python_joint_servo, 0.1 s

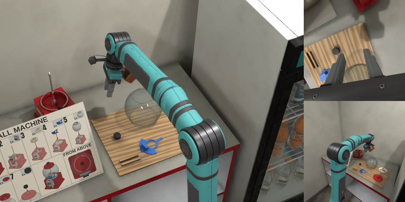R joints -10 4 92 15 86 104, 671 164 186, -7 24 -97, 99 -7 -9, 36. Base. Camera -682 507 1569, 65 -25 -72, -35 -94 2
arm.servo_j([-0.174, 0.064, 1.599, 0.254, 1.508, 1.808])
arm.gripper.move(0.036)
base.move(0.000, 0.000, 0.000)

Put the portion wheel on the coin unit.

arm.servo_j([-0.023, 0.032, 1.631, 0.345, 1.532, 1.786])
arm.gripper.move(0.056)
